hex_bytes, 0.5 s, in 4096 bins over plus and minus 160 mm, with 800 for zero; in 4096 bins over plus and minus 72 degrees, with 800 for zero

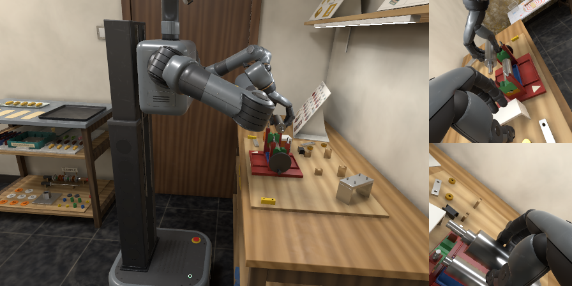R 274 331 1088, 1 100 1, 100 -1 -5, 33, tips 17 21 124, 26 71 124, 6 71 125, -15 72 121. L 244 296 1326, 0 100 0, -21 0 98, 30, tips 17 -23 124, 26 -70 125, 6 -70 125, -15 -70 121. Base. Camera 1283, 2 37 93, 100 -4 0

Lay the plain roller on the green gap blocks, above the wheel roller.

7F57E8A2E800800800CE3800800800800800800800800800800800800800800800800800800AEF800800800800800800800800800800800800800800800
